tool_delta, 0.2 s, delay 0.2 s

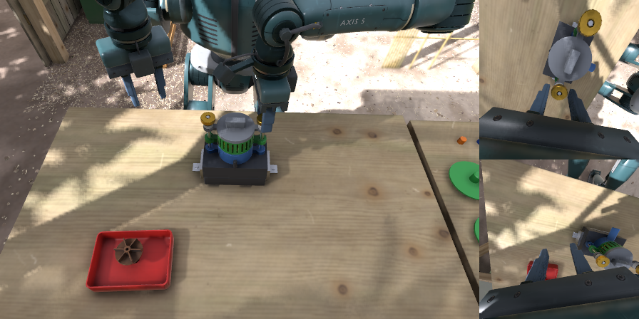R -167 421 453, 0 100 -1, 90 0 44, 42. L 60 455 429, 0 100 1, -13 -1 99, 36. Base. Camera 640, 2 81 58, 100 -2 0

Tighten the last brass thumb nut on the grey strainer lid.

R500500500 L500501500500500391500
